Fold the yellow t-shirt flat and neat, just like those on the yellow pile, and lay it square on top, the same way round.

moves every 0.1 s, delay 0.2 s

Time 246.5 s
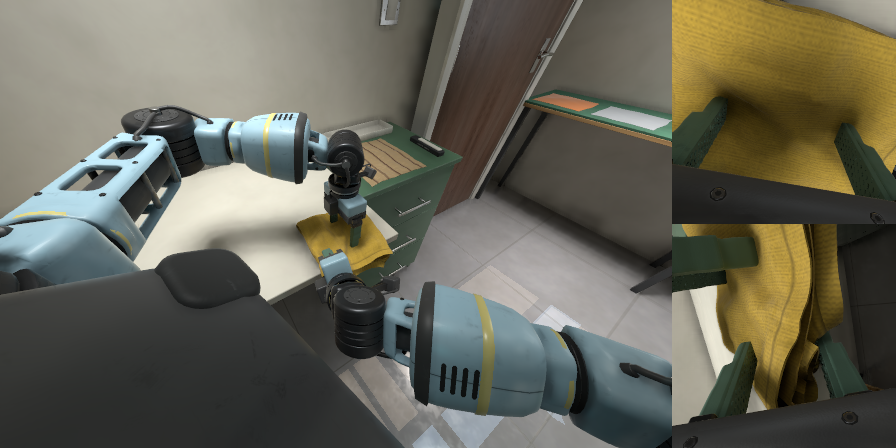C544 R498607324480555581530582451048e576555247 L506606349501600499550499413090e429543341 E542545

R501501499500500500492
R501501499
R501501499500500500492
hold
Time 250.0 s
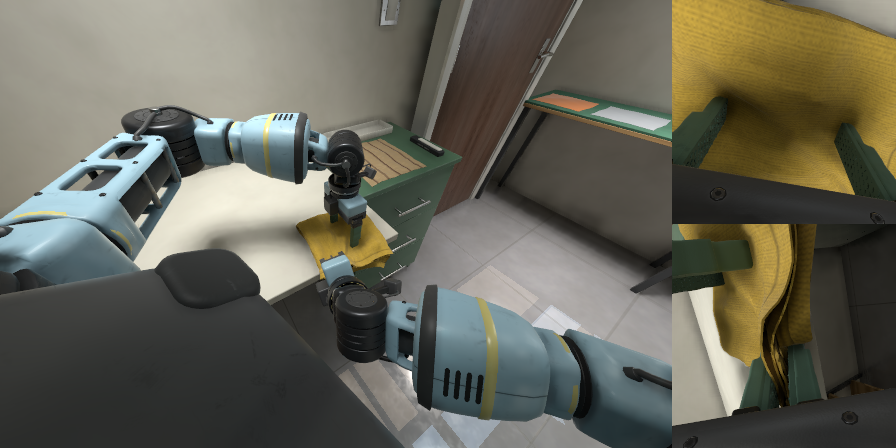C544 R499607323480555581530582451008e576556247 L506606349501600499550499413090e429543342 E542545

hold
hold
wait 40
R500502501 L500498501500500500520
L500494501500501500500
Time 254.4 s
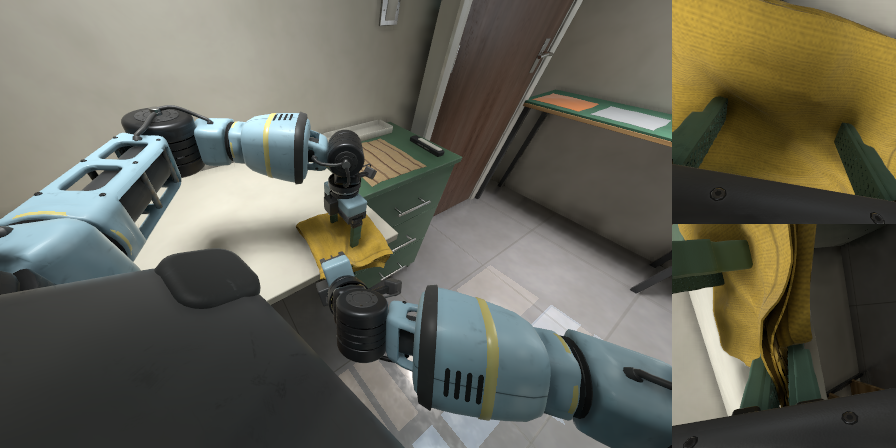C544 R499607323480556581530582451008e577556247 L506606349501600499550499413090e429543342 E542545

R500502501500500500500 L501491501
R500501501e499497501 L501488501
L502487501500501500500
R500501500499500499497 L503487501
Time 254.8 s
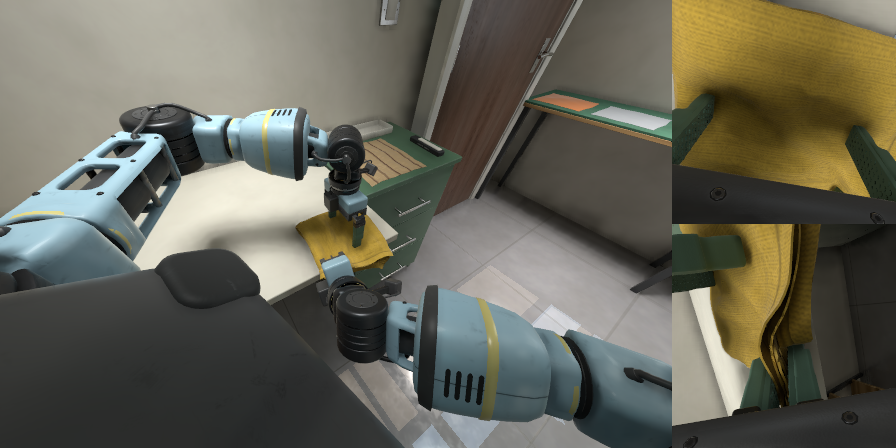C544 R499607323480555581530582451008e577556247 L506603349501600499549499413110e429542341 E542545

L505487501
L505487502501501500500
R501501499500500500500 L506489502
L507490501501501501500
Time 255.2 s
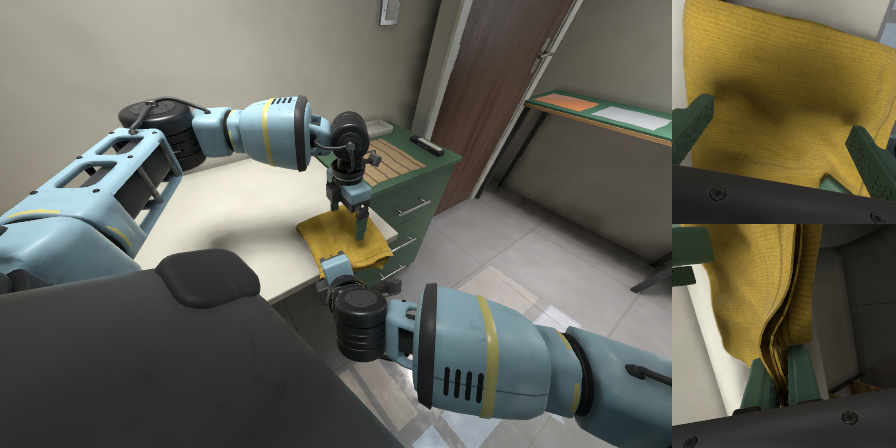C544 R499607323480556581530582451008e576555247 L507597350501600499548499412110e430540342 E542545

L509491500506500503500
L512491499511499504500
L518491495513499504500
R500501500 L523492491514499505500
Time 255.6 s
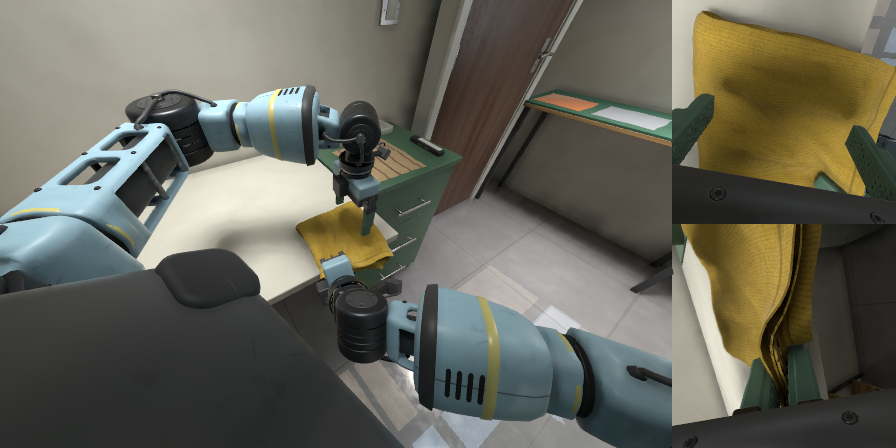C545 R499607323480555581530582451008e577555247 L511592350498600506547506412110e434538342 E542545

L525493487515499505500e537489499
L525494485515499505500e539488497
L522495485514499505500e539490494
L518497486514499505500e538492493
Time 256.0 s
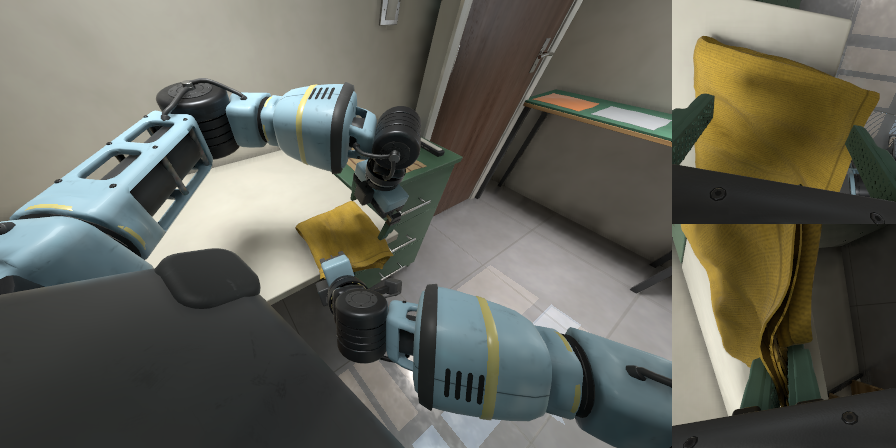C544 R499607323480555581530582451008e576555247 L521588345491596527548528417110e448534342 E542545

L514500487515499507500e538489490
L510506488514500508500e539487487
L509511490513500508500e538488485
L508515490513500508500e538490483
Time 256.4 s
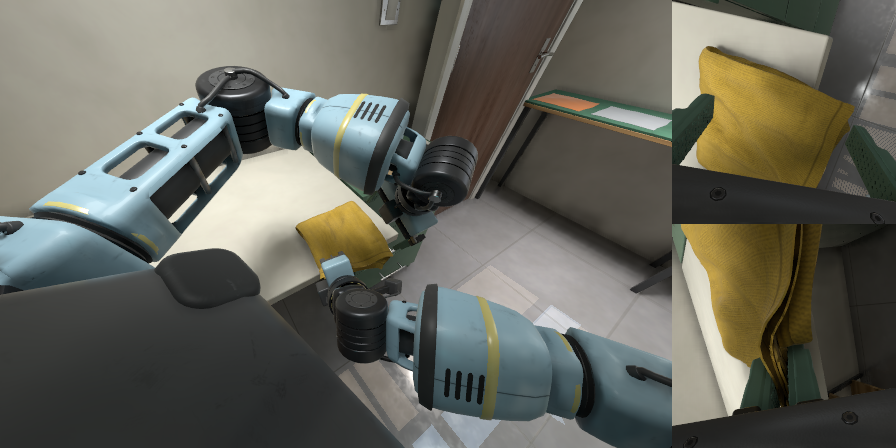C544 R499607323480555581530582451008e577555247 L528588339481586547545550426110e465529339 E542545

L506518490512500508500e538494481
L506519491512500507500e537499480
L505521492511500507500e532509483
L505520493510500506500e528514485
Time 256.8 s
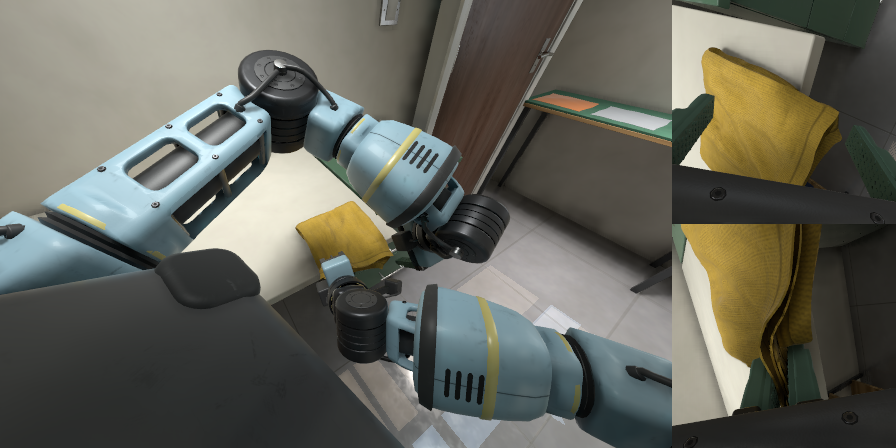C544 R499607323480555581530582451008e576555247 L532595335471572563538569438110e482525331 E542545

L503520493508500505500
L502517494507500505500
L502509497
hold
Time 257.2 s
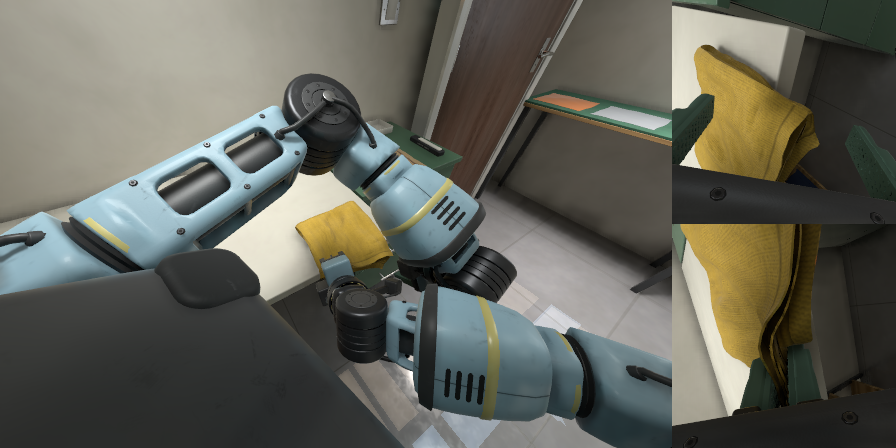C544 R499607323480555581530582451008e576555247 L533603332465559572531580449110e494530324 E542545

hold
hold
hold
L496501504
L492503508
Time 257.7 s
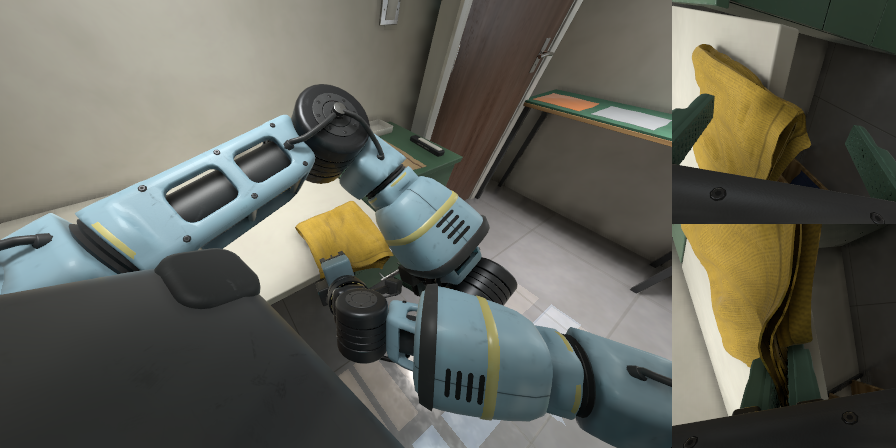C544 R499607323480555581530582451008e577555247 L534605331464558574530582451110e497532322 E542545

L490504511
L489504513500501500500
L489504514
L489505513
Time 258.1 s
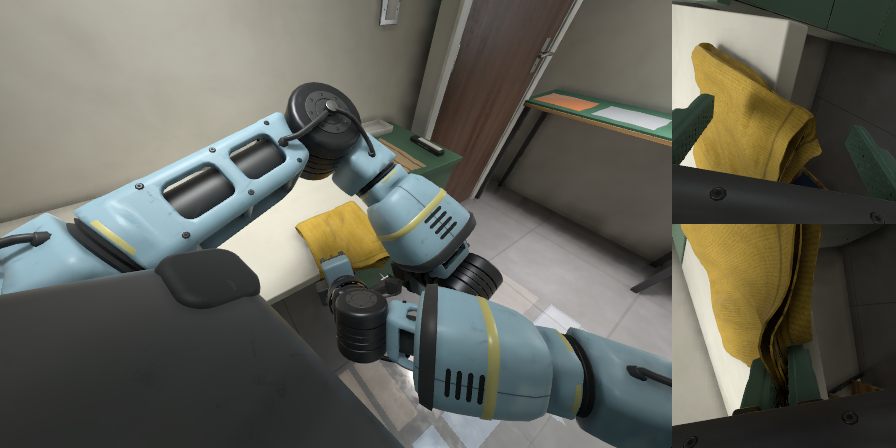C544 R499607323480555581530582451008e577555247 L530606335464558574530582451110e494532324 E542545

L490506512
L492506511
L494505509
L495504507
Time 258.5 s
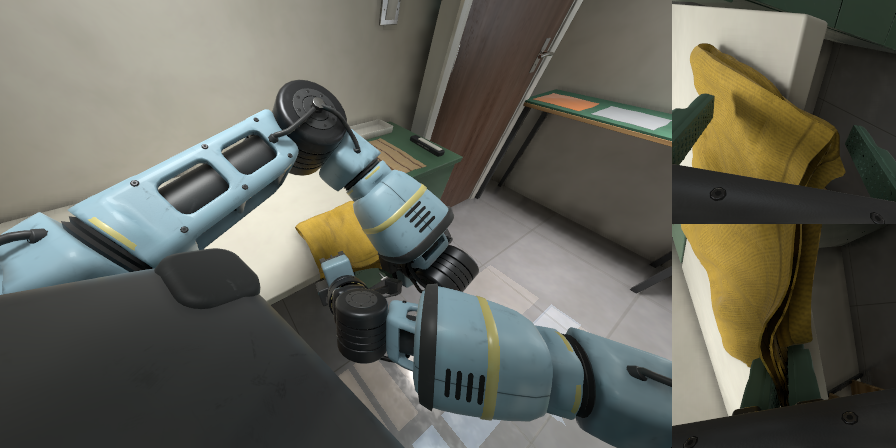C544 R499607323480555581530582451008e577555247 L526608341465558574530582450110e490532328 E542545

L497503504
hold
hold
hold
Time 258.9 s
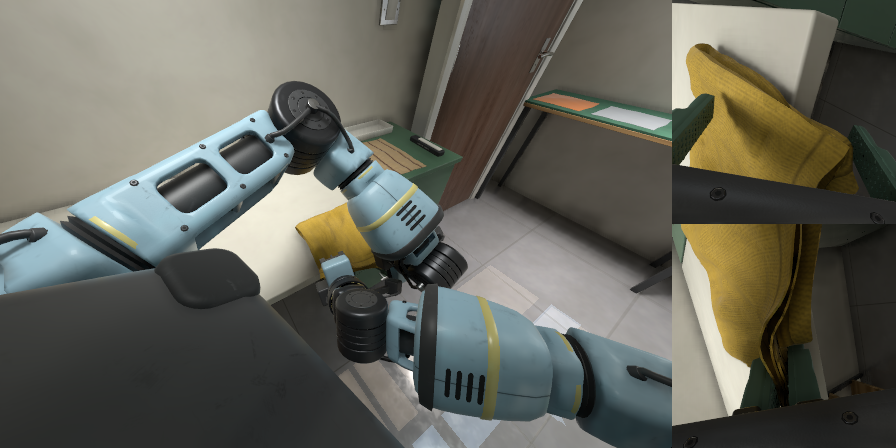C544 R499607323480555581530582451008e577555247 L524610343465557574530582451110e488533329 E542545

L502497498500500501492
L505494495
L506493494501499500492
L505494494
L503496496500500500492
